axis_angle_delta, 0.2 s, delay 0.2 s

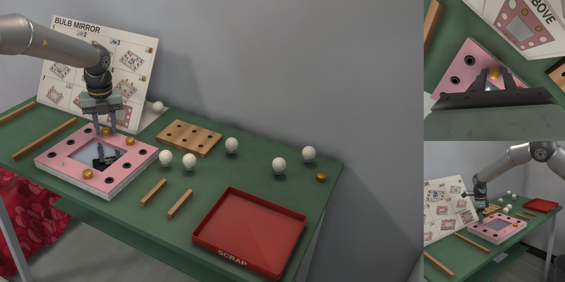R 621 185 47, 0 0 -100, 71 -70 0, 35. Base. Camera -82 -535 702, 72 37 -58, 48 -88 3

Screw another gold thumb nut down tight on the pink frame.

position: 0.0 0.1 0.0; rotation: 0.00 0.00 1.00 31.3
base: 0.0 0.0 0.0
